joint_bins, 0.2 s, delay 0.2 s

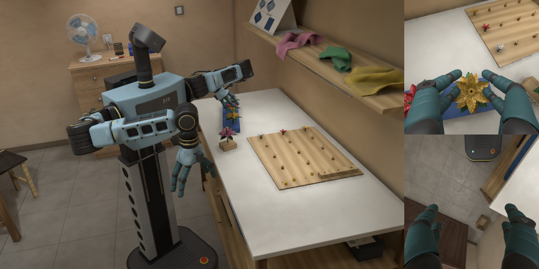R joints 111 33 -96 86 -73 97 143, 503 -139 327, 0 0 -100, 0 100 0, 112, tips 19 -66 131, 19 66 131, -19 66 131, -19 -66 131. L joints 108 80 93 103 -67 -103 -58, -79 609 143, 52 38 -77, 60 -80 1, 33, tips 19 25 130, 19 -24 130, -19 -28 131, -19 28 131. Torso joints 728. Base. Camera 1199 -626 956, -69 53 -48, 64 76 -8

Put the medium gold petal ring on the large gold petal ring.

128 128 128 128 128 128 128 255 128 128 128 128 128 128 128 128 128 128 128 128 129 129 130 127 128 130 127 75 128 128 128 128 128 128 128 128 128 128 128 128 128 128 128 128
